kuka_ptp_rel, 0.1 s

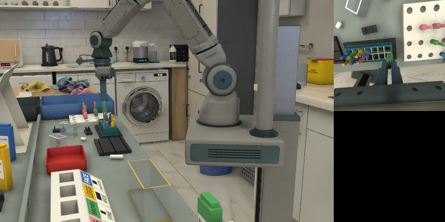R joints -7 26 -27 107 14 50 -50, 523 -120 138, 0 -1 -100, 40 -91 1, 8. Torso joints 537. Base. Camera 110 1258 381, 11 -97 -21, -99 -11 -1

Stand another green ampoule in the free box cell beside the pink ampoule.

PTP_REL {A1 -1.77, A2 -1.21, A3 -0.01, A4 2.36, A5 -0.43, A6 -1.28, A7 1.63}
GRIP(6.3)
